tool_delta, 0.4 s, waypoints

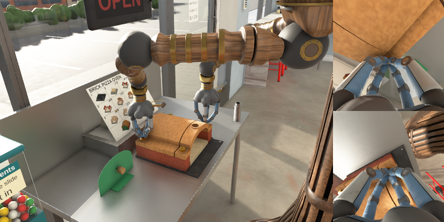R 187 652 1240, 0 100 0, -24 0 -97, 7, tips 0 -13 180, 13 0 179, 0 13 179, -13 0 179. L -142 653 1114, 0 100 0, 81 0 -58, 7, tips 0 13 179, 13 0 179, 1 -13 179, -13 0 179. Base. Camera 787, -2 43 90, 100 4 0

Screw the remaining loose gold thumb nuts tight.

R500500500500500409497t500502499i499500500m500498500r501499500 L500500500499500414498t500499499i500500500m500500500r500500500 B500500500
